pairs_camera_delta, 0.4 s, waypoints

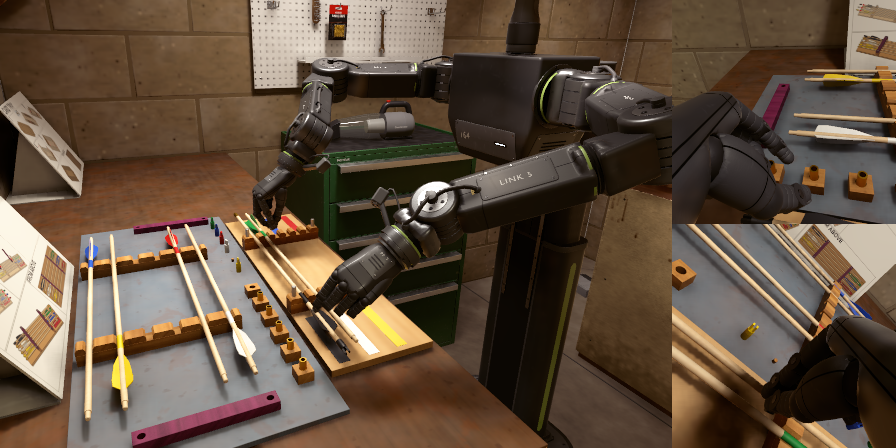R -133 0 996, -1 93 36, -90 15 -41, 0, tips 12 35 105, 19 40 105, 6 43 105, -8 34 53, -18 33 48. L -15 111 680, -54 65 53, 55 -21 81, 11, tips 12 -23 105, 13 -56 106, 6 -36 63, -8 -34 55, -17 -33 50. Base. Camera 445, 1 -93 -36

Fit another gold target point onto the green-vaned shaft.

R: position x=+1 y=+1 z=+0 thumb thumb_x=+1 thumb_y=+4 thumb_z=-1 index index_x=+1 index_y=+1 index_z=+0 middle middle_x=+0 middle_y=-1 middle_z=+0 ring ring_x=+0 ring_y=+0 ring_z=+1 little little_x=+0 little_y=+0 little_z=+1 | L: position x=+15 y=+47 z=-51 rotation rx=+10.0 ry=-10.1 rz=+3.1 grip=-1 thumb thumb_x=+0 thumb_y=+0 thumb_z=+0 index index_x=+0 index_y=+0 index_z=+0 middle middle_x=+0 middle_y=+0 middle_z=+0 ring ring_x=+0 ring_y=+0 ring_z=+0 little little_x=+0 little_y=+0 little_z=+0 | base forward=+0 left=+0 turn_left=+0.0
